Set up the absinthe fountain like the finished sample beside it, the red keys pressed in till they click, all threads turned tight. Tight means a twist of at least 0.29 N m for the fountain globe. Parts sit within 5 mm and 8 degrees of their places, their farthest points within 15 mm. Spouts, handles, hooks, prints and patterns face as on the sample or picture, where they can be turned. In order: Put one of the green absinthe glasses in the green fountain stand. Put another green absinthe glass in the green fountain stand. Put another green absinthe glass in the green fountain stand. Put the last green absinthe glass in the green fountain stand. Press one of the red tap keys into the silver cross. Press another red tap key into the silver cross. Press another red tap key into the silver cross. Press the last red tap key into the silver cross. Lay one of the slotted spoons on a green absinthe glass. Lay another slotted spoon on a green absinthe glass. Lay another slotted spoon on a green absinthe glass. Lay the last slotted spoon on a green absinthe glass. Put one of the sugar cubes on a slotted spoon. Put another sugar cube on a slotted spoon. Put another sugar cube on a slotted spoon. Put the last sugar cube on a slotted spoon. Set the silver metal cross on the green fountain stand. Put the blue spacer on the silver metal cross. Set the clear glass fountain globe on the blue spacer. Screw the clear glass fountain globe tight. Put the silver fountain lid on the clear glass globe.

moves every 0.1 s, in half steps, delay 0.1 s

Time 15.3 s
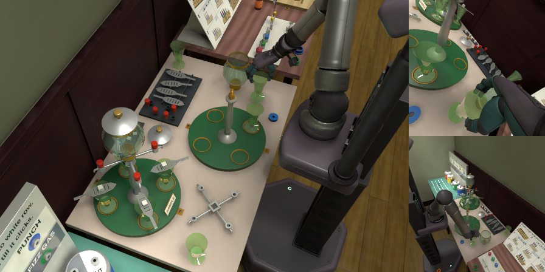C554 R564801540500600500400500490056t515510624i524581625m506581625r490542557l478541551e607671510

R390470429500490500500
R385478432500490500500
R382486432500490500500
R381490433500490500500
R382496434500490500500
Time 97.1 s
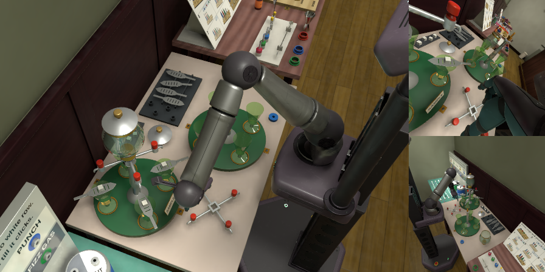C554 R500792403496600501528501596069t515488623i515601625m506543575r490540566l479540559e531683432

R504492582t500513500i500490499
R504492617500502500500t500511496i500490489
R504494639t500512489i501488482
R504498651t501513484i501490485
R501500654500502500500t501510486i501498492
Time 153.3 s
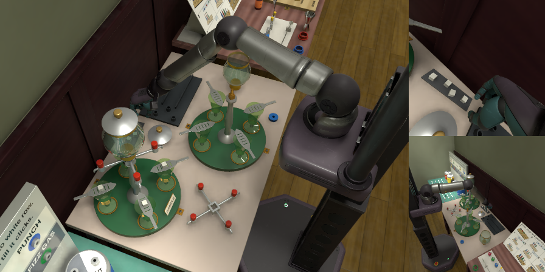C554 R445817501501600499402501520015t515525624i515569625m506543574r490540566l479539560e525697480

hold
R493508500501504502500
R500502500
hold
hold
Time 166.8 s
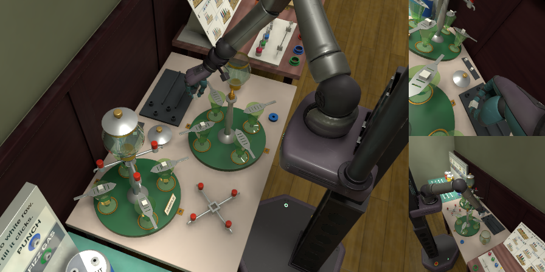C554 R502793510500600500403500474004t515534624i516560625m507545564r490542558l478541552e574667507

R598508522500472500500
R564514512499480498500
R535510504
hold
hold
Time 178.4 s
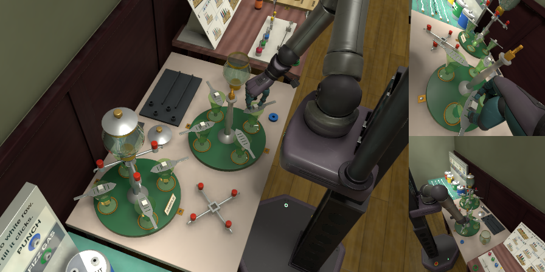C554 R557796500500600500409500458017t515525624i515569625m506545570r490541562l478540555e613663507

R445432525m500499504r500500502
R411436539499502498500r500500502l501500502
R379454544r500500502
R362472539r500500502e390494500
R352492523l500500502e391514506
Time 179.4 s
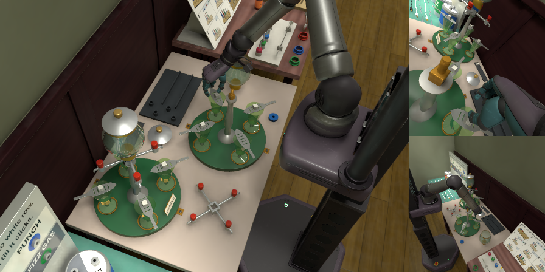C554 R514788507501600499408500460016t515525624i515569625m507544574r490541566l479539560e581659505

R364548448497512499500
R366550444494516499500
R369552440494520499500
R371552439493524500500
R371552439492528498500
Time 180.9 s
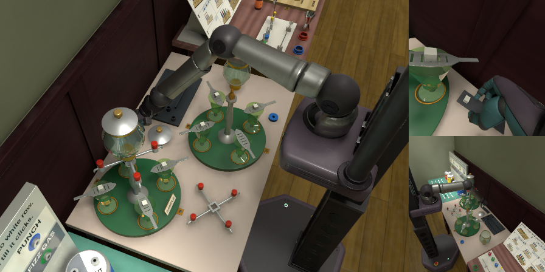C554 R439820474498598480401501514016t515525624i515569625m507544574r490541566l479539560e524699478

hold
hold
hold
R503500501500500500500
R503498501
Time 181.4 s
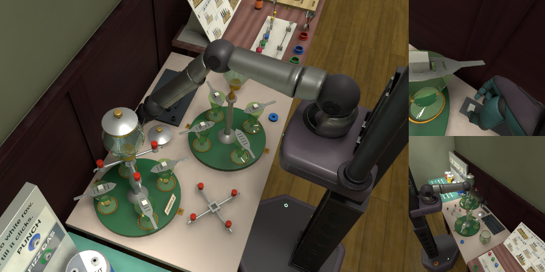C554 R433824471495597478402500521016t515525624i515569625m507544574r490541566l479539560e520707471

hold
hold
R503508501t500504500i500496500
R503518501500498500500
R504528500t500504500i500495500
R503530501t500504500i500495500
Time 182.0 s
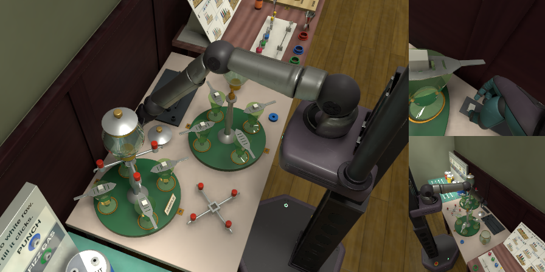C554 R433826471496597478402500520012t515528624i515566625m507544574r490541566l479539560e519708470

R504522500i500495500
Rt500503500i501495500
R503502501t500503500i501495500
Rt499500500i500499500
Rt500504499i500495498m500500498r500500499l500500499
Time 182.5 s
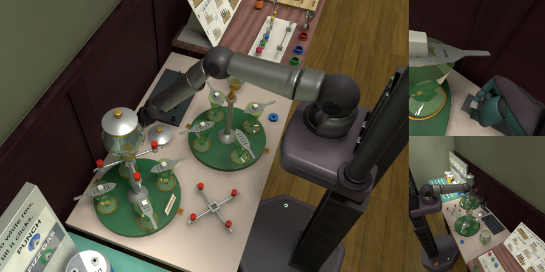C554 R434830471496597478402500520005t515532624i516561626m507544574r490541566l479539560e519712469

Rt501507498i501493497m500500497r500500497l500500497
Rt501508498i501493498m500500497l501500497
Rm500500497r500500497
Rm500500497r500500497l501501498
Rm500500497l500500498
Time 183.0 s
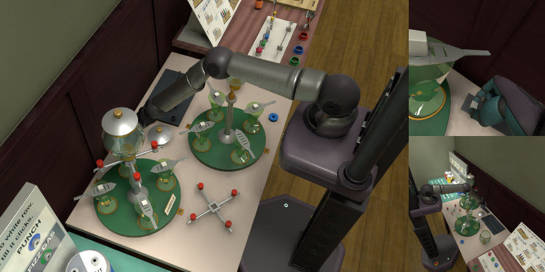C554 R434830471496597478402500520004t515532624i516559625m507544571r490541563l479539557e519712469

R504494500m500500497r500500497l500500498
R511474503500498500500m500500497l500500498e501474509
R525450506500496500500e510448531
R550424512500494500500m500500497r499501498l500501498
R577408518498492501500
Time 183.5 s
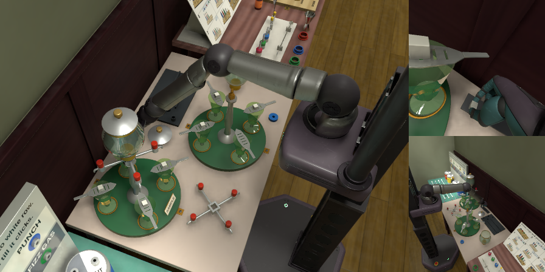C554 R435827471496598478402500519004t515532624i516559625m507544567r491541559l479540554e520709471

R599400516498490501500
R613398515498488501500
R620400508500488500500
R626406502500488500500
R629414495500488500500
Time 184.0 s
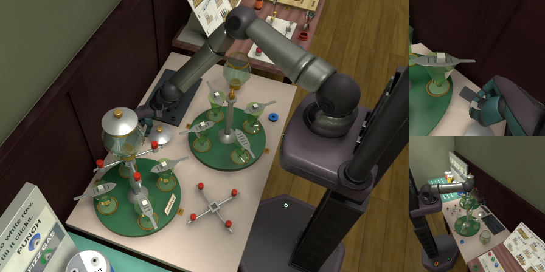C554 R450811474497597478401500514004t515532624i516559625m507544565r490541558l478541552e537691493

R633420491500488500500
R637428481499488498500e625444557
R639434473499488498500e627454549
R640442465499488498500e626462540
R641450458499488498500e623468532
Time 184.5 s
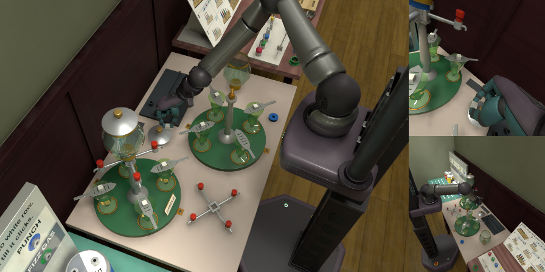C554 R477793473499598478400500506004t515532624i516559625m507544565r490541558l478541552e562679508

R640458453500486500500e619472525
R642466452500486500500e617476517
R645472453500482500500e611476509
R646480454497478499500e607474502
R648488465499472498500
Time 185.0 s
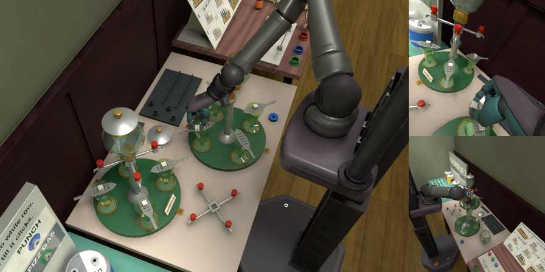C554 R505785465500598478400500497004t515532624i516559625m507544565r490541558l478541552e587675513

R648500477499466498500
R642512494499458498500
R634526507499454498500
R611542516499456498500
R584554518499462498500
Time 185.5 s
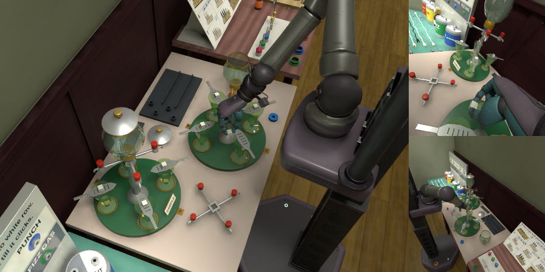C554 R533785461506598479404500474004t515532624i516559625m507544565r490541558l478541552e603668511

R551546513
R526528508500486500500
R509512504500494500500
hold
R502500499
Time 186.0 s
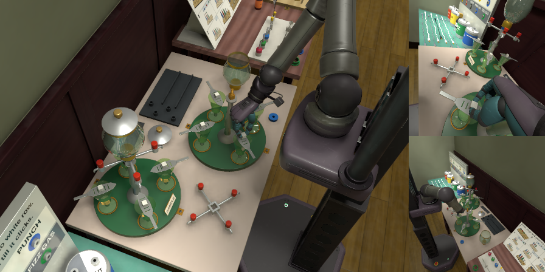C554 R544793463509597480409500458004t515532624i516559625m507544565r490541558l478541552e604669511

hold
R501500497
R499506498500502500500
R498512497
R498516497500504500500
R499514498
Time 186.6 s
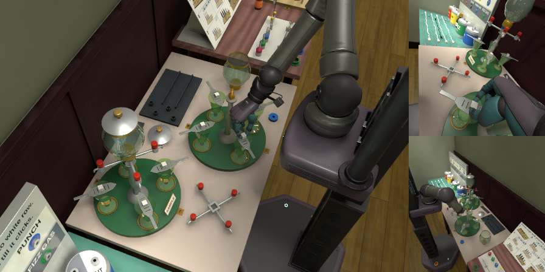C554 R544794463509597479409500458004t515532624i516559625m507544565r490541558l478541552e604670512

R500510500t502508498r500501499
hold
hold
hold
hold
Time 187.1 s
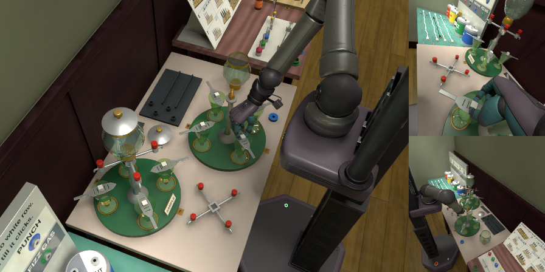C554 R543796463509597479409500459004t516532624i516559625m507544565r490542557l478541552e604673513

Rt500504499i500497499
Rt499500500i500499500
Rt500498500i500502500
Rt500496500i499504500
Rt500491500i499511500m500500502r500500502l500500502
hold
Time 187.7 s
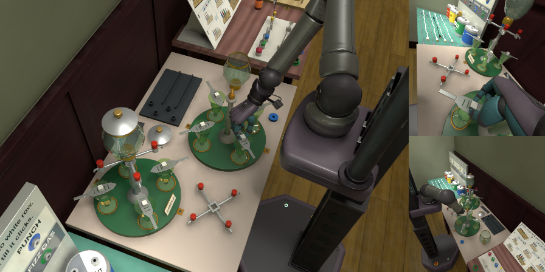C554 R543796463509597479409500459007t516531624i516561626m507544565r490542557l478541552e604673513

Rt499495500i500506500m500499507r500498506l500499505
Rr500499504l500499503
Rm499501504r500500504l500500503
Rm499500502r500500502l500500502
R501492497m500500502r500499503
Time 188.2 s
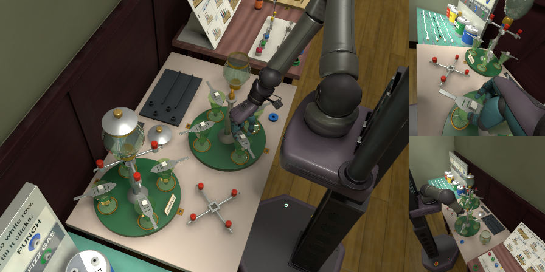C554 R543796463509597479409500459019t515523624i515571626m506544571r490541563l478540557e604673513

R501480497m500500502r500500502
R501458497m500500502r500500502l501500501
R502434499e494422464
R503432498m500500501e495418461
R501450497l500499501e495440470
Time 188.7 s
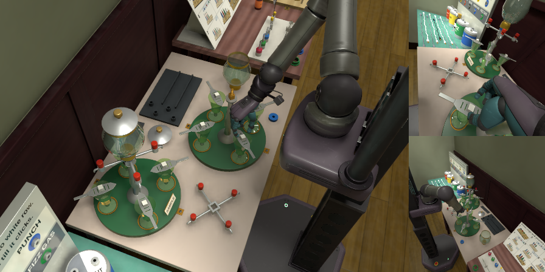C554 R543789464509597479409500459019t515523624i515571626m506543574r490540566l479540559e604667510

hold
hold
R502498499
hold
hold
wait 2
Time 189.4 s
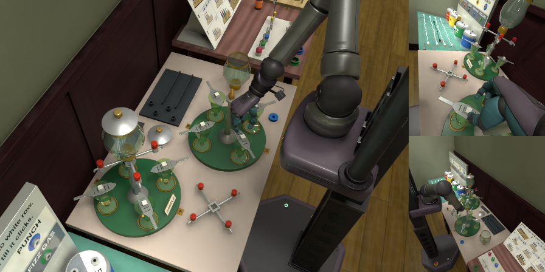C554 R543785463509597479409500459019t515523624i515571626m506543574r490540566l478539560e604660507

B495507500
B485519500
B475533500
B469541501
B468544501
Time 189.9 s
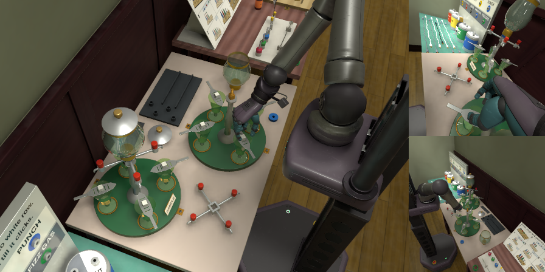C554 R546785452509597479409500459019t515523624i515571626m506543574r490540566l478539560e606660498

B471539501
B479529500
B489515500
hold
hold
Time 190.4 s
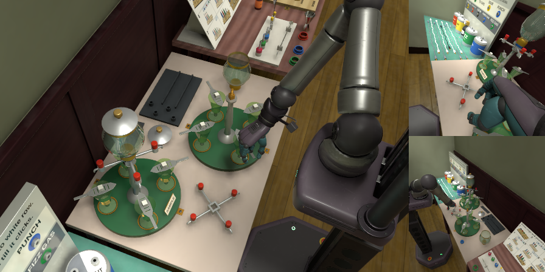C554 R549784432509598480409500459019t515523624i515571626m506543574r490540566l478539560e609660477

hold
hold
hold
hold
hold
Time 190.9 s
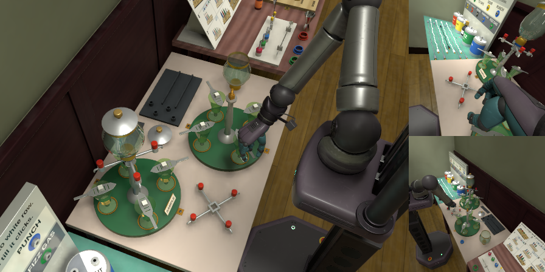C554 R549785434509597479409500459019t515523624i515571626m506543574r490540566l478539560e609660477

hold
hold
Rt500496501i500506501m500500505
Rt500485502i502515502m499503522
Rt500474500i505526500m498525543
Rt500471498i505527498m497556544
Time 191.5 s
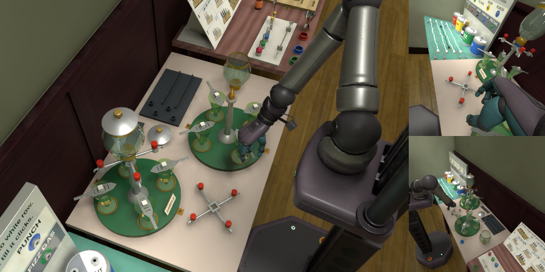C554 R549785434509597479409500459034t515514626i516582628m506543589r490540566l478539560e609660477

Rt500479497i506518498m501553527
Ri505509498m502533507
Ri503503499m502517499
hold
hold
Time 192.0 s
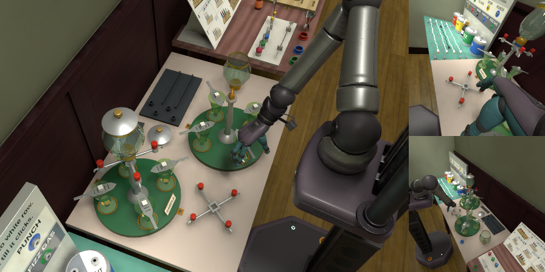C554 R549785433509597479409500459096t515488623i524604625m506603625r490540566l478539560e609660477

Re508504502
Re515510505
Re522514505
R501500497t500503501i500498500m500495500
R487510487503506501500t500511501i500489500m500487500e514532515
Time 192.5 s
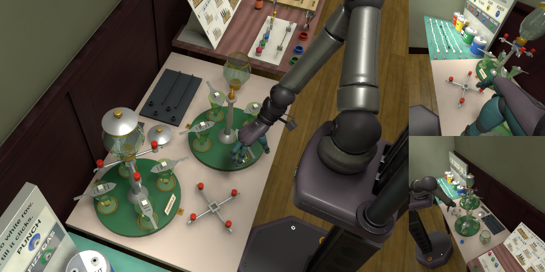C554 R549785433509597479409500459096t515488623i523603625m506606625r490540566l478539560e611661478

R468524471507514503500m500487500
R444544455510522505500t500513500m500487500
R427556442513526506500t500511500i500492499m500489500
R418568435515530505500t500506500i500496500m500495500
R415574430517530504500t500505500i500495500m500496500e416664540
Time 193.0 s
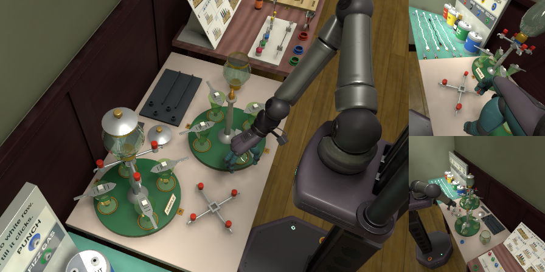C554 R540792427505598483405500469067t515505624i523588625m506587625r490540566l478539560e609673483

R419582433517532504500t500504500i500499500e416678528
R426588437517532504500t500502500i500498500e418690508
R435594444518532503500t501503500i500498500m500498500r500500499l501500499e422688492
R441598447517530501500t501500500m501499500r500499500l501500500e426680475
R454596456514526501500r500499500
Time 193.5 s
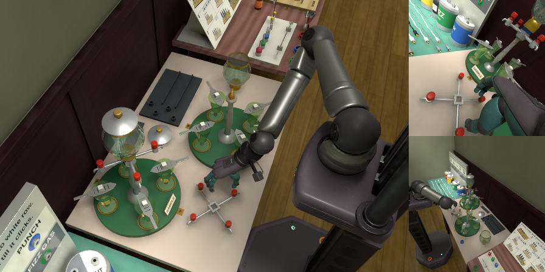C554 R526806416501600492401500488060t515509624i523585625m506585625r490540566l479539560e593706488

R467590466512520500500t500499500r500500501
R482566478508514502500r500501500
R493538488
hold
hold
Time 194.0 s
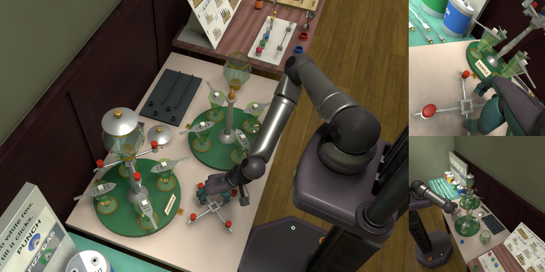C554 R519822410500600500400500501060t515509624i523584625m507584625r490540566l479539560e584730482

hold
hold
R501516497t500510500i500491500m500491500e486502497
R502532496t500512500i500488500m500488500e471502492
R502546496t500512500i500488500m500488500e458500488
R502548499t500510500m500490500e454500486
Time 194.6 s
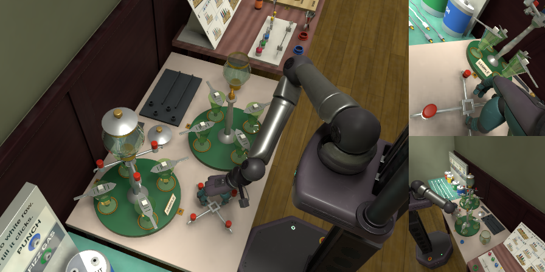C554 R519825410500600500400500502045t515516624i523577626m507577625r490541566l479539560e582731482

R502536499t500502500i500495500m500495500
Ri500498500m499500500
Rt502506498i500495499m500500499r500500498l500501498
Rt501510498m500499499r500500497l500500497
Rt501512498i499493499m500495499
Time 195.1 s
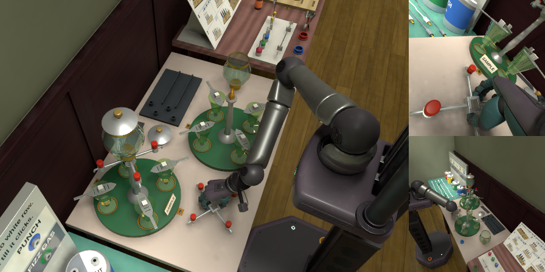C554 R519831410500600500400500502034t515521624i524571626m506569625r490541566l479539559e577731480

Rt501509499r500500497l501500497
Rt501511498i499492498r500500497
Rt501513498i499492498m500495499l501501498
Rt502515497i499491498m500495498r500500497l500500498
Rt502517496m500494498l500500498
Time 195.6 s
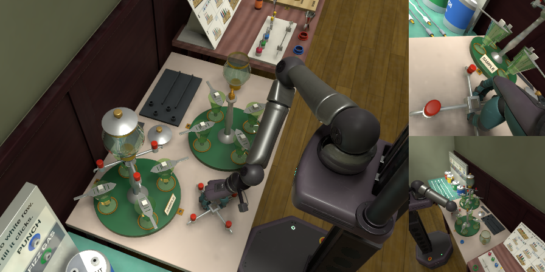C554 R519831410500600500400500502032t515522624i524570625m506568625r490540561l479540555e577731480

R501496502t502517496i499490498r500500497l500500498
R501474506r500501497l500501498
R501448516500502500500
R500414535t501515497l500501499e515414528
R502392557500502500500t502517496r499501499l500501499e526384531
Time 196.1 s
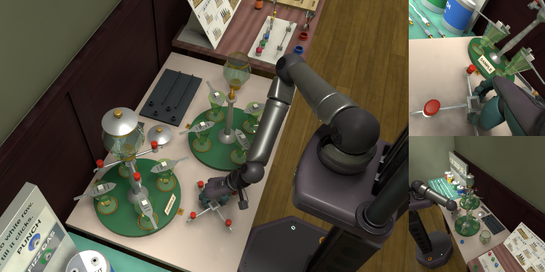C554 R519827411500600500400500502031t515522624i524570626m507568625r490541557l479541552e577728481

R502378576500502500500e542356533
R504376587500502500500r499501499
R503376589500504500500r500502499e554332516
R505376591e559328501
R505376591500504500500e562324486
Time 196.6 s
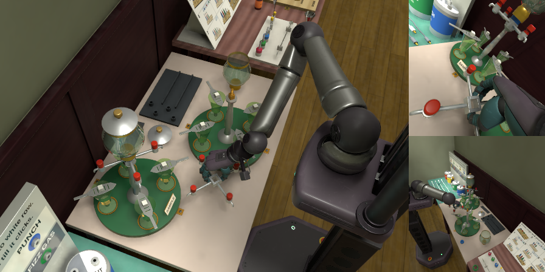C554 R519804427500600500400500504031t515522624i524570626m507568625r490543556l478541551e584702487

R506376593e563324468
R507378592500504500500e559324452
R507376592500504500500e555326433
R510376592500506500500
R513378593500506500500
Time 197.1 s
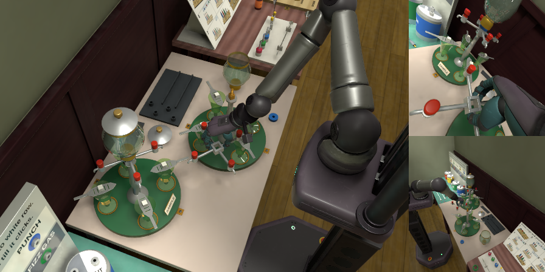C554 R520781445500600500400500506031t515522624i524570626m507568625r490543556l478541551e596668481

R517382596500506500500
R521386600500508500500
R529396609500508500500
R535410617500508500500
R542428625500508500500
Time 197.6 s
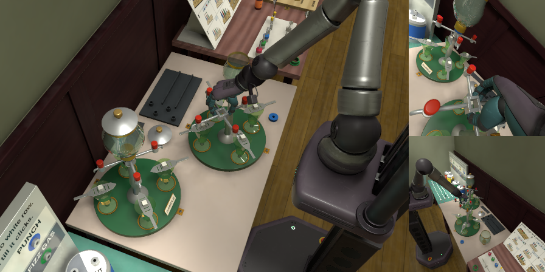C554 R523759465500600500401500511031t515522624i524570626m507568625r490543556l478541551e604639461

R545450627500508500500
R544480614500508500500
R538506592500508500500e509516518
R525516560
hold
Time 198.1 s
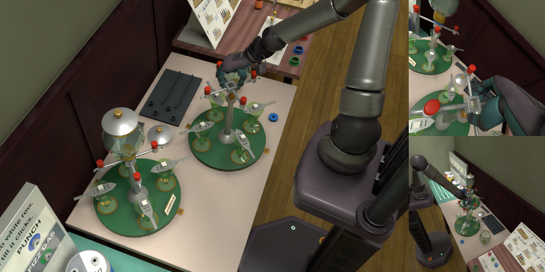C554 R531753487500600500401500516031t515522624i524570626m507568625r490543556l478541551e608634456

R506504510
hold
hold
R503506498501500502500
R503518498501498502500
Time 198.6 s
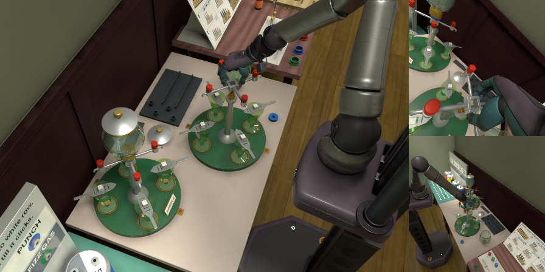C554 R532755490500600500401500517031t515522624i524570626m507568625r490543556l478541551e608636458

R503536498
R503548498501498502500
R503544498
R503530498
R502518499
